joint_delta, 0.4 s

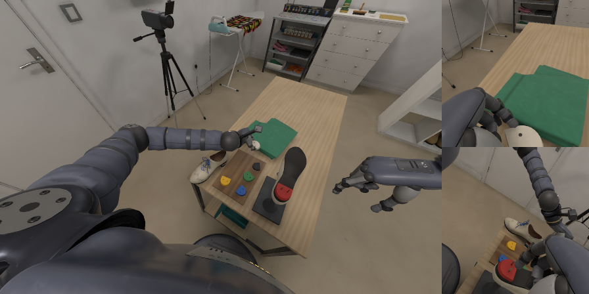R joints 112 84 -104 128 127 -70 -36, 330 -240 382, -17 4 -98, 20 98 1, 44, tips 15 6 125, 15 87 126, 6 44 74, -10 40 66, -22 39 60. L joints 58 32 -84 101 16 -58 118, 584 19 183, 21 -55 -81, -94 -35 0, 29, tips 15 -16 124, 14 -75 125, 6 -45 63, -11 -43 56, -22 -41 51. Torso joints 725. Camera 121 24 728, 58 20 -79, 32 -95 0

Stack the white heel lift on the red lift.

R500500500500499500500499t500500500i500500500m500500500r500500500l500500500 L592542458504673647320485t501485498i502515497r500500500l500500500
